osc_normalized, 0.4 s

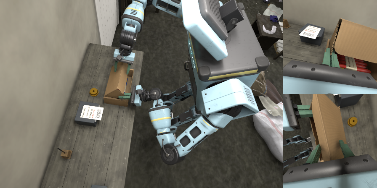R 475 -64 163, 14 33 -93, 98 -17 8, 60. L 477 78 111, 92 -14 -37, -14 -99 2, 2. Base. Camera 472 516 1022, -11 -44 -89, -99 4 10

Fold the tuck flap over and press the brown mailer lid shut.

[0.000, 0.000, 0.000, 0.000, 0.000, 0.000, -0.09, -0.003, 0.002, 0.001, -0.004, -0.001, -0.004, 0.63, 0.000, 0.000, 0.000]
